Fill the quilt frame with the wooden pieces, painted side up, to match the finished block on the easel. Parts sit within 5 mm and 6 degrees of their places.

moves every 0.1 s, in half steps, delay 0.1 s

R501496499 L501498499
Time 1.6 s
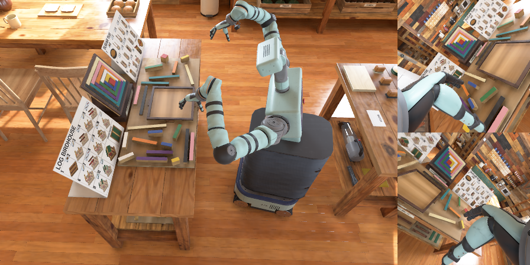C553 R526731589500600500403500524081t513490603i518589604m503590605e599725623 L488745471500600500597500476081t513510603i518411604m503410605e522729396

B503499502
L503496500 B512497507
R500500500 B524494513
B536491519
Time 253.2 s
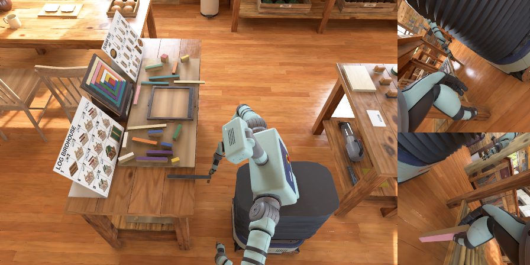C553 R517925484466594499476490403014t513525604i517552606m503552605e567829539 L522899343486599504499504400039t512487604i518435606m503435606e540794285

R511436499500470503500
R514436499501472501500
R514436499503472503500
R511446499502476504500
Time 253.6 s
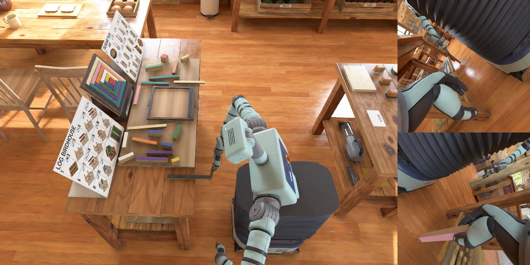C553 R520911484465594493498492400014t513525604i517552606m503552605e559815545 L522899344486599504499504400039t512487604i518435606m503435606e540794285

R508460500500484503500
R504478501500492500500
hold
R500496500
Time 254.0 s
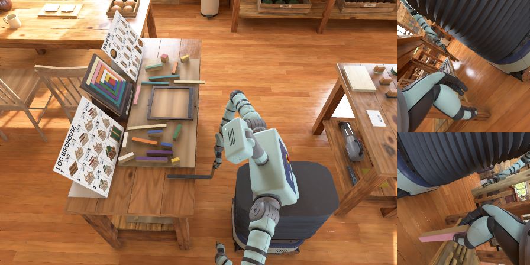C553 R521904483465593490508493401014t513525604i517552606m503552605e555805547 L522899343486599504499504400039t512487604i518435606m503435606e540794285

hold
hold
B499496500
B497489500
B496480500
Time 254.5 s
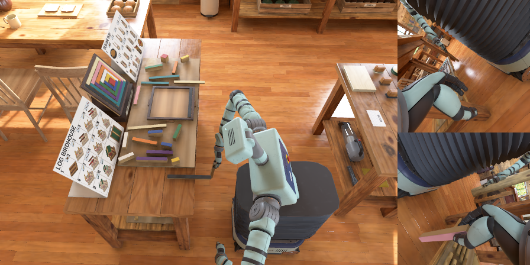C553 R521904484465593490508493401014t513525604i517552606m503552605e555805547 L522900344486599504499504400039t512487604i518435606m503435606e541794285

B494472500
B492464500
B490458500
B489452500
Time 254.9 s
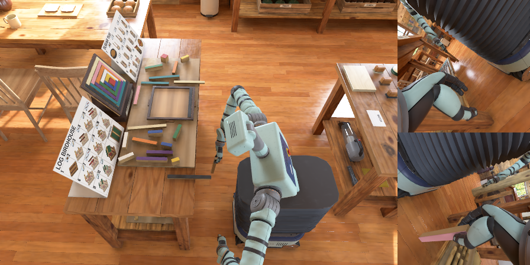C553 R524904496465593490508493401014t513525604i517552606m503552605e558805559 L525900356486599504499504400039t512487604i518435606m503435606e543794297

B487446500
B486441500
B486438500
B485435500
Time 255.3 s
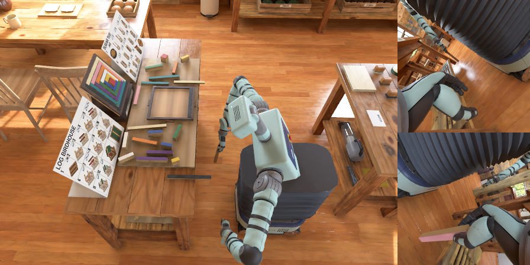C553 R530904519465593490508492401014t513525604i517552606m503552605e564805583 L531900379486599504499504400039t512487604i518435606m503435606e550794321

B485433500
B485433500
B485434499
Rt501518494i500487495m500494498 B485435499
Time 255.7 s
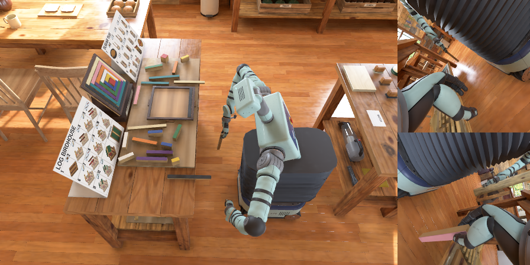C553 R538904548465593490508492401014t513525604i517552606m503552605e572805612 L539899409486599504499504400039t512487604i518435606m503435606e557794350

B485438500
B486441500
B488445500
B489451500
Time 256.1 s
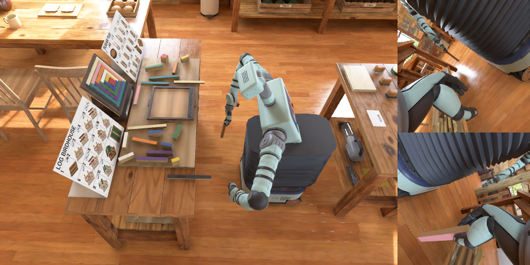C553 R545904576465593490508492401014t513525604i517551605m503552605e579805639 L546899436486599504499504400039t512487604i518435606m503435606e564794378

B490458500
B492464500
B494472500
B495480500
